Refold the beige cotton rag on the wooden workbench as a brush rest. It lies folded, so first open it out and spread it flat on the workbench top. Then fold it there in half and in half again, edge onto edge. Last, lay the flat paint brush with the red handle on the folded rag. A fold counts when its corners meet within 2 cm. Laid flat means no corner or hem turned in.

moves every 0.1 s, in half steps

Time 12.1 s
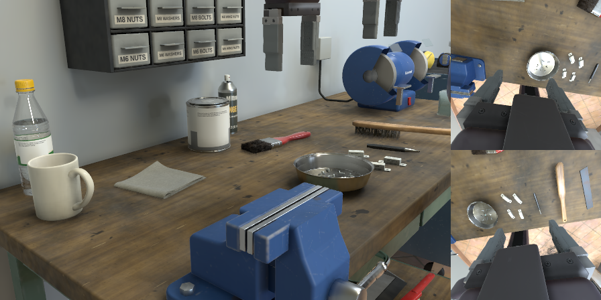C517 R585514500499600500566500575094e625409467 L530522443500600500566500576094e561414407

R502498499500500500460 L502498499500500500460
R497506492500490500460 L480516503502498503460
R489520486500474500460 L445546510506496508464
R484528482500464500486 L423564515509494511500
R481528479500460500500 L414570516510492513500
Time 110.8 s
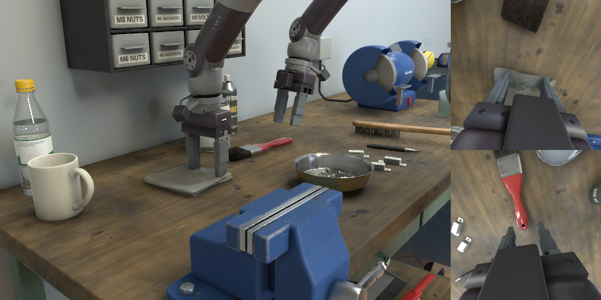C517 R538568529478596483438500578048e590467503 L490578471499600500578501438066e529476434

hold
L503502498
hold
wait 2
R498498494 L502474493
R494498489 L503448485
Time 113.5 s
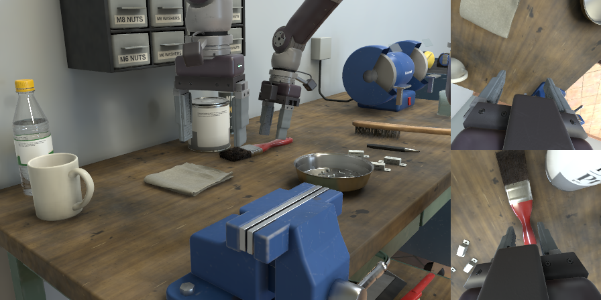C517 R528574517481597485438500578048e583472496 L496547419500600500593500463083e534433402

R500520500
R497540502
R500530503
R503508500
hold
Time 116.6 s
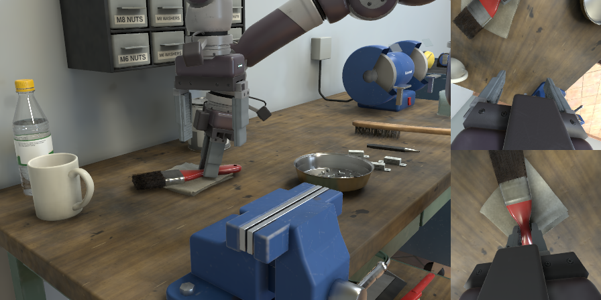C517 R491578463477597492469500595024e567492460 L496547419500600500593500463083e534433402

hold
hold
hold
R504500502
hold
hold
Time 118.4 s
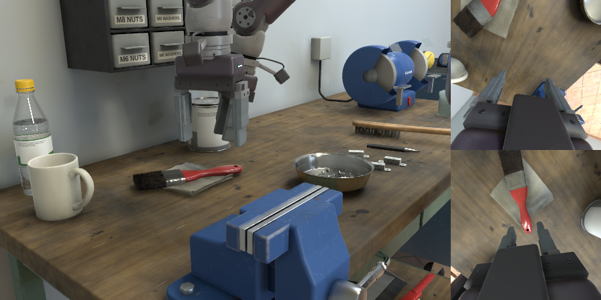C517 R502558468476597493469499595045e572461463 L496547419500600500593500463083e534433402

R590454534
R589454532
R582458530
R553474519
R521492507
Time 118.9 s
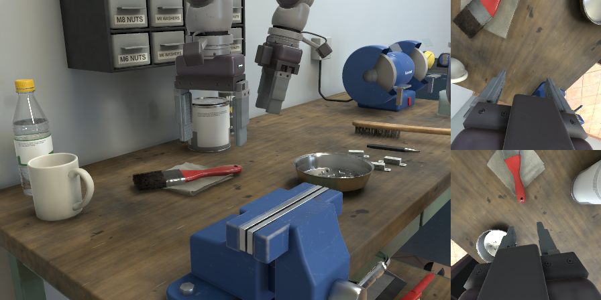C517 R522548476476597493469499595045e583442467 L497547419500600500593500463083e534433402

hold
hold
hold
hold
hold
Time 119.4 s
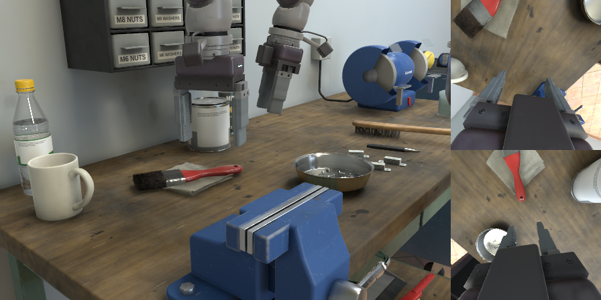C517 R523548476477597493469500595045e583442468 L496547419500600500593500463083e534433402

hold
hold
hold
hold
hold
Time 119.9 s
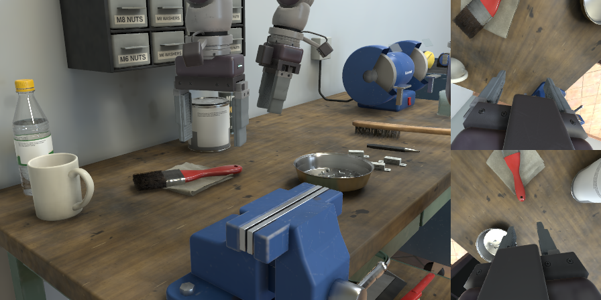C517 R523548476477597493469500595045e583442468 L496547419500600500593500463083e534433402

hold
hold
hold
hold
hold
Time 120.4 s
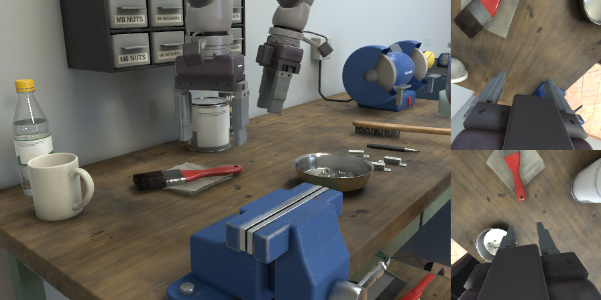C517 R523548476477597493469500595045e583442468 L496547419500600500593500463083e534433402

done
